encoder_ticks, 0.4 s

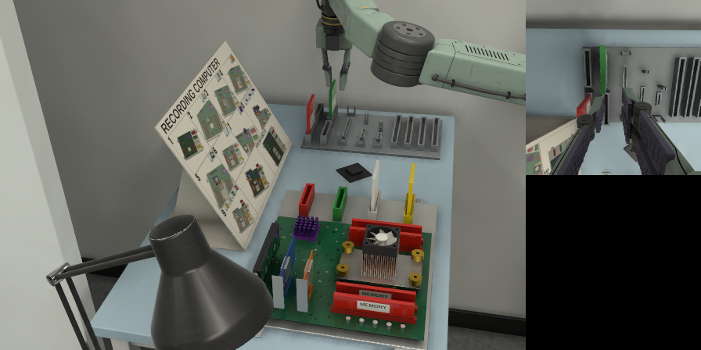R joints -16 103 88 83 75 89 23, 743 -273 145, -1 -9 -100, -100 0 1, 22. Torso joints 617. Base. Camera 512 1165 809, 24 -81 -54, -97 -25 -5
1862,3220,3045,2987,2902,3065,2307,22,617,0,0,2048

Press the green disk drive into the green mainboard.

1936,3207,3061,2900,2917,3055,2324,22,617,0,0,2048
